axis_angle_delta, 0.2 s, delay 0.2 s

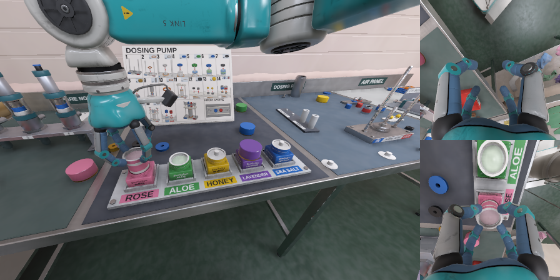R 424 -12 88, 0 1 -100, -53 85 0, 40, tips 0 -27 123, 26 0 123, 0 26 123, -27 0 122. L 334 291 137, 1 0 -100, -100 1 -1, 59, tips 0 36 123, 36 0 123, 0 -36 123, -36 0 123. Base. Head -29 34. Camera 154 -42 273, 72 -39 -57, -48 -88 0

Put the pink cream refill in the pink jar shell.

right position: 0.0 0.0 -2.6; gripper: 2.6; thumb: 0.0 0.7 -0.2; index: -0.9 -0.3 -0.3; middle: -0.1 -0.9 -0.3; ring: 0.9 -0.3 -0.3
left position: 0.0 0.0 0.0; gripper: 6.0; thumb: 0.0 0.0 0.0; index: 0.0 0.0 0.0; middle: 0.0 0.0 0.0; ring: 0.0 0.0 0.0
base: 0.0 0.0 0.0
